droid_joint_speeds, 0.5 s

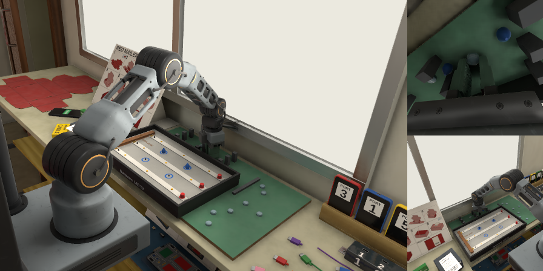R joints -12 53 78 -3 45 36, 610 107 27, 7 -2 -100, -37 -93 0, 16. Torso joints 538. Base. Camera -227 -667 698, 63 62 -47, 72 -69 6

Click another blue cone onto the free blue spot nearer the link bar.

[-0.01, 0.00, 0.00, 0.00, 0.00, 0.01, 0.67, 0.000, 0.000, 0.000, 0.000]
